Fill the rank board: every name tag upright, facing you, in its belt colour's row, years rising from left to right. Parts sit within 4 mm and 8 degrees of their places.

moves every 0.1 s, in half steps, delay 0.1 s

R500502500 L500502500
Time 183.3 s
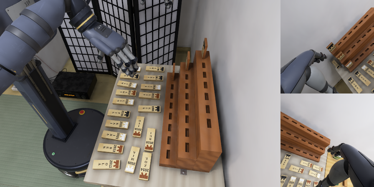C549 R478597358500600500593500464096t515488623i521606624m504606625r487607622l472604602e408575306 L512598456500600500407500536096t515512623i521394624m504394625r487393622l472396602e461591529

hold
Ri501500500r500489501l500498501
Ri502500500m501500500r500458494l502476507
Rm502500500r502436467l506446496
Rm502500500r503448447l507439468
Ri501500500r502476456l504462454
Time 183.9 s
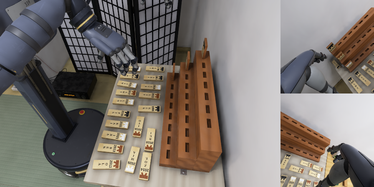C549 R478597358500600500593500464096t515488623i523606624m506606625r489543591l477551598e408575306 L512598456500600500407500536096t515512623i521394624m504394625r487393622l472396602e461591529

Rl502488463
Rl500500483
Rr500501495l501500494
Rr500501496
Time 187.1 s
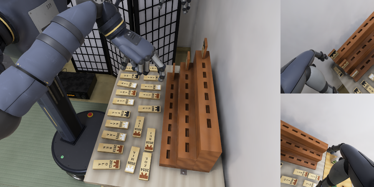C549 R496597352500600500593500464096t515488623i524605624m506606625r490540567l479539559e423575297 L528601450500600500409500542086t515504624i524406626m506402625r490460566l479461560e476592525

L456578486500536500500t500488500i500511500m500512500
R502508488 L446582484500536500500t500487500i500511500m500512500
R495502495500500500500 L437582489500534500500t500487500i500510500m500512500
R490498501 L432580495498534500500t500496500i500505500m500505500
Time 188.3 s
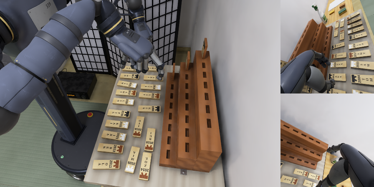C549 R496597351500600499593500464096t515488623i524605624m506606625r490540567l479539559e423575297 L491656446500600499470501595042t515481624i524425625m506424625r490460566l479461559e454593542

L450592493500536502500t500501500
L454592494500536500500
L462586495500536498500
L472576496500534500500
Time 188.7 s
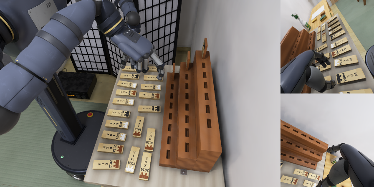C549 R497597351500600499593500464096t515488623i524605624m506606625r490540567l479539559e423575297 L482676445499600499496501600045t515483625i524424625m506423626r490460567l479461559e454603538

L484554496500526500500
L492532497500518500500
L496514497
hold
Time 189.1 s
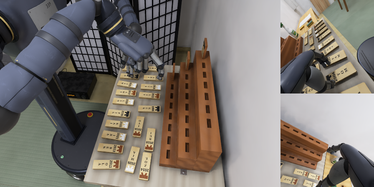C549 R497597352500600499593500464096t515488623i524605624m506606625r490540567l479539559e423575297 L480686445498600498514502599045t515483625i524424625m506423626r490460567l479461559e455609536

hold
L496500499
L498504502500502498500
L497508504
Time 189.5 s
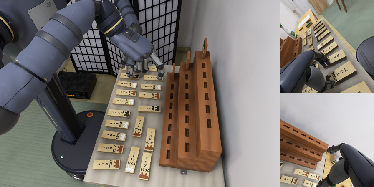C549 R496597352500600499593500464096t515488623i524605624m506606625r490540567l479539559e423575297 L480687446499600498515502599045t515483625i524424625m506423626r490460567l479461559e455609536

L495510505
L495510505
L497510504
L498510502
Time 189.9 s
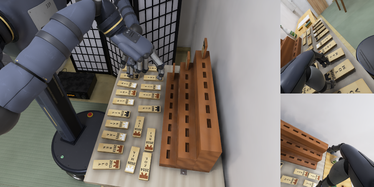C549 R496597352500600499593500464096t515488623i524605624m506606625r490540567l479539559e423575297 L480688447499600498515502599045t515483625i524424625m506423626r490460567l479461559e454609536

L496510499
L494512497
L494512497e507502495
L496512499
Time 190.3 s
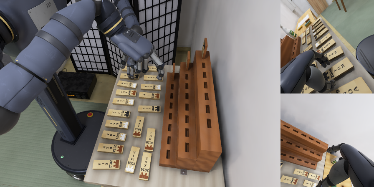C549 R496597352500600499593500464096t515488623i524605624m506606625r490540567l479539559e423575297 L480691447499600498515502599045t515483625i524424625m506423626r490460567l479461559e455609536

L498512500
L496512497
L496510497
L496512497
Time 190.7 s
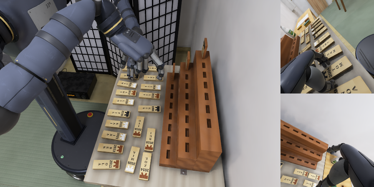C549 R496597352500600499593500464096t515488623i524605624m506606625r490540567l479539559e423575297 L480693447499600498515502599045t515483625i524424625m506423626r490460567l479461559e455610535

L496512497
L494512497
L494512497
L496500497t500499500
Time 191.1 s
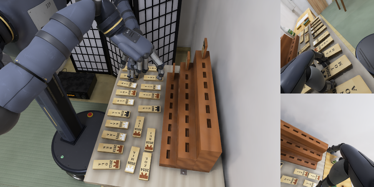C549 R496597351500600499593500464096t515488623i524605624m506606625r490540567l479539559e423575297 L480695447499600498515502599046t515484624i524424625m506423626r490460567l479461559e455611534

hold
R498502500 L496500497
hold
hold
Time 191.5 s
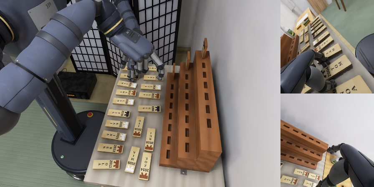C549 R497597352499600499593500464096t515488623i524605624m506606625r490540567l479539559e423575297 L480695447499600498515502599045t515483625i524424625m506423626r490460567l479461559e455611535

hold
Lt500492500i500507500m500509499
L494502497t500497500i500503501m500504500r500500499
Lt500491499i499504500m500505499r500500498l500500499
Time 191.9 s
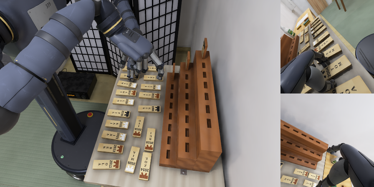C549 R496597352500600499593500464096t515488623i524605624m506606625r490540567l479539559e423575297 L480695447499600498515502599038t515479625i524427625m506427626r490460567l479461559e455611535

Lt501480495i499509498m500509497r500500497l501500498
Lt503469490i498515496m500515495r500500497l501500497
Lt503471490i499515496m499515494r500500497
L496498497t503471490i499516496m499516494r500500497l501499497
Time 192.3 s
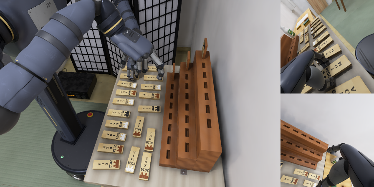C549 R496597352500600499593500464096t515488623i524605624m506606625r490540567l479539559e423575297 L479695447499600498515502599031t515475624i523429625m507430625r490460563l479461557e455611535

L496490497501502494500r500500497
L497476495500502488500r500500497l500500498
L500456488497500479500i498515496r500500497l500500498
L507438481496500473500
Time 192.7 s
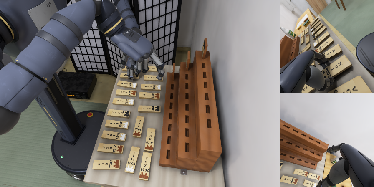C549 R496597352500600499593500464096t515488623i524605624m506606625r490540567l479539559e423575297 L480691447506600498516501599031t515475624i524430625m506430625r490460560l479461554e454608537

L514426470496500469500
L524420461496500469500r500499498l500499498
L533422454496500469500
L537428451496502469500
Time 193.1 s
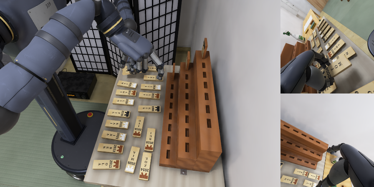C549 R496597352500600499593500464096t515488623i524605624m506606625r490540567l479539559e423575297 L486674440528596495516501599030t515475624i524430625m506430625r490460558l479460552e455605537

L540432447494502469500m500515495r500499499l500499499
L542434445494500467500
L542436443496500467500
L544438443496502469500r499498499
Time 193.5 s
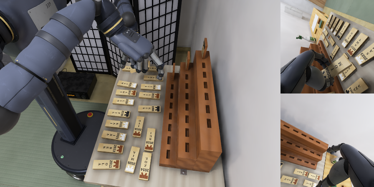C549 R496597352500600499593500464096t515488623i524605624m506606625r490540567l479539559e423575297 L498658429551586491516500599030t515475624i524430625m507430625r490459556l478459551e460612531

L548442442494502469500
L550444442494500467500
L552446443494500467500
L553448441496502467500
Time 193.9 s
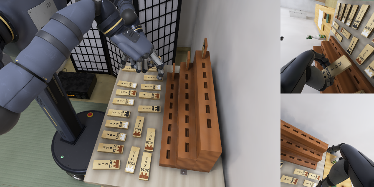C549 R496597352500600499593500464096t515488623i524605624m506606625r490540567l479539559e423575297 L510644417570571488517500599030t515475624i524430625m507430625r490457556l478459551e466620520

L555450441496502467500
L557452441494500467500
L558454441494500469500
L560458444494502469500
